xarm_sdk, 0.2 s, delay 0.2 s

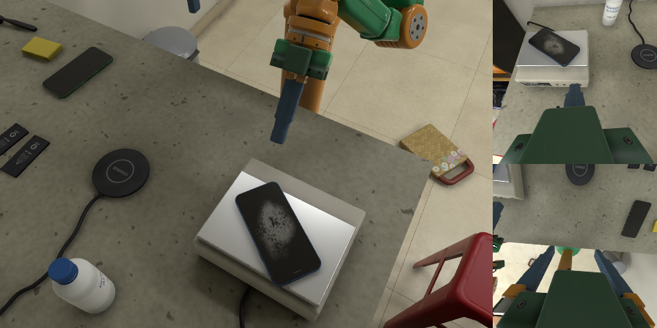R 375 -62 225, 0 0 -100, 0 -100 0, 80. L 443 172 98, 67 8 -74, 11 -99 -1, 0. Camera 770 319 572, -45 -29 -84, -51 86 -2
right.set_servo_cartesian([374.5, -62.5, 224.7, -179.9, 0.1, 0.0])
right.set_gripper_position(850)
left.set_servo_cartesian([442.6, 172.0, 98.4, -179.5, -42.5, 5.8])
left.set_gripper_position(0)

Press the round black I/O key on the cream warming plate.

right.set_servo_cartesian([374.6, -62.5, 224.7, -180.0, 0.0, 0.0])
left.set_servo_cartesian([429.6, 168.0, 81.4, -179.6, -41.7, 0.4])
